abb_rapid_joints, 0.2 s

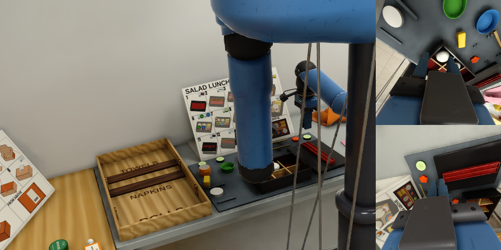R joints -2 14 91 0 -105 92, 519 -202 950, 0 0 -100, -100 1 0, 7. L joints -20 -2 109 0 -107 54, 401 95 947, 1 -1 -100, 55 -83 1, 47. Torso joints 809. Base. Camera -873 639 1762, 87 -23 -43, -31 -94 -12
T_ROB_R: MoveAbsJ [-2.0,13.9,90.6,-0.2,-104.6,92.2], vmax, fine, tool0;
T_ROB_R: g_MoveTo 7.4;
T_ROB_L: MoveAbsJ [-20.4,-1.6,109.1,0.1,-106.9,54.2], vmax, fine, tool0;
T_ROB_L: g_MoveTo 47.0;
Set_torso [809.4];
Set_base [0.0,0.0,0.0];

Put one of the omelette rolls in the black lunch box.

T_ROB_R: g_MoveTo 8.7;
T_ROB_L: MoveAbsJ [-11.4,-1.3,107.1,-0.1,-105.6,25.6], vmax, fine, tool0;
T_ROB_L: g_MoveTo 29.0;
